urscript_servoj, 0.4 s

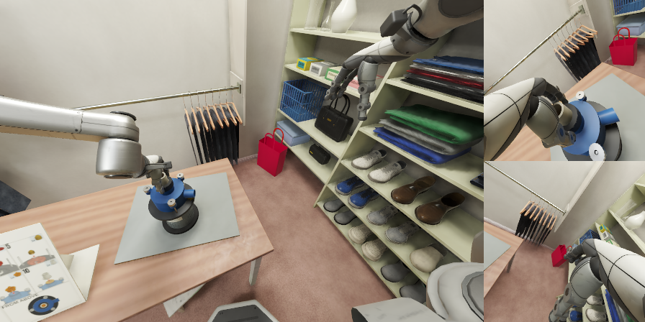R joints 64 84 -17 113 -94 100 -138, 499 -323 527, 0 0 -100, 100 0 0, 104, tips 9 -10 133, 25 112 135, 7 113 135, -11 113 131. L joints 105 69 -108 126 -122 62 -81, 537 214 259, 0 0 -100, -99 -14 0, 57, tips 13 -15 134, 26 -89 136, 6 -89 136, -11 -46 60. Torso joints 765. Base. Camera 137 -12 700, 73 -10 -68, -13 -99 0
servoj([1.1110, 1.4724, -0.2973, 1.9651, -1.6345, 1.7424, -2.4085]) # right
rq_move(0) # right
set_thumb([0.009, -0.010, 0.133]) # right
set_index([0.025, 0.112, 0.135]) # right
set_middle([0.007, 0.113, 0.135]) # right
set_ring([-0.011, 0.113, 0.131]) # right
servoj([1.8339, 1.1972, -1.8918, 2.1905, -2.1364, 1.0800, -1.4152]) # left
rq_move(114) # left
set_thumb([0.013, -0.015, 0.134]) # left
set_index([0.026, -0.089, 0.136]) # left
set_middle([0.006, -0.089, 0.136]) # left
set_ring([-0.011, -0.046, 0.060]) # left
set_torso([0.765])
set_base([0.000, 0.000, 0.0000])

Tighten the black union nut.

servoj([1.8037, 0.9619, -1.8301, 2.0062, -1.8524, 1.5487, -0.7600]) # left
rq_move(91) # left
set_thumb([0.012, -0.010, 0.134]) # left
set_index([0.026, -0.093, 0.136]) # left
set_middle([0.007, -0.092, 0.136]) # left
set_ring([-0.011, -0.043, 0.070]) # left
set_base([0.000, 0.000, 0.0005])
